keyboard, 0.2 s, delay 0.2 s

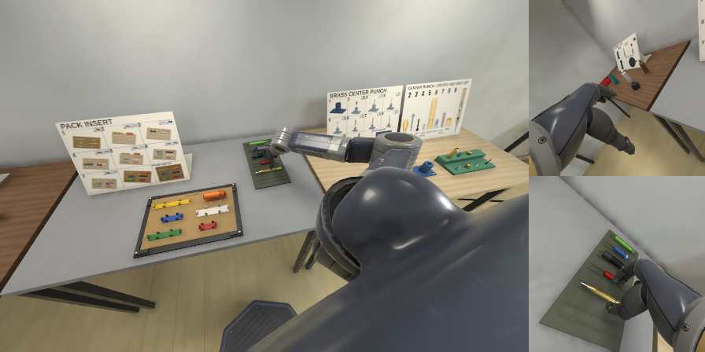R 23 562 585, 0 100 0, -24 0 97, 38, tips 14 20 124, 23 74 126, 6 73 125, -10 40 66, -21 39 60. L -616 371 -7, -35 93 14, 86 37 -35, 96, tips 15 12 123, 21 -106 124, 4 -106 125, -13 -107 122, -28 -104 102. Base. Head -40 48. Camera 626, 0 74 67, 100 0 0

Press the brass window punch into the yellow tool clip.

R> a1 f10 s1 q1 x6 thumb 1 5 0 index 1 -7 0 middle 0 -5 0
